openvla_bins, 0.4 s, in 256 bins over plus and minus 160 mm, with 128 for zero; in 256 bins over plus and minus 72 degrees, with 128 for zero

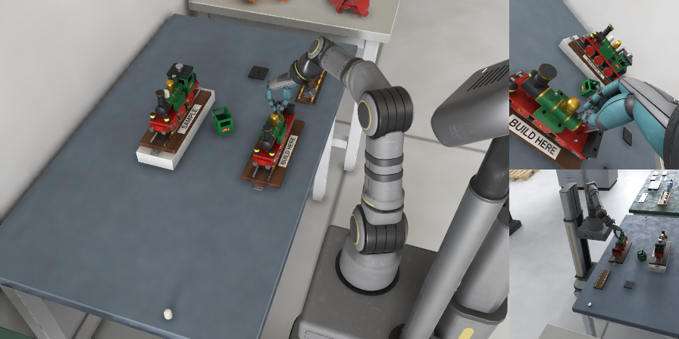R 64 -170 1385, 1 66 75, -94 -25 23, 4, tips 13 31 104, 20 47 105, 6 48 105. Base. Camera 1061, -1 -68 -74

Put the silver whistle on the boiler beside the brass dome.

128 133 134 128 128 128 0 128 128 128 128 128 128 128 128 128 128 128 128
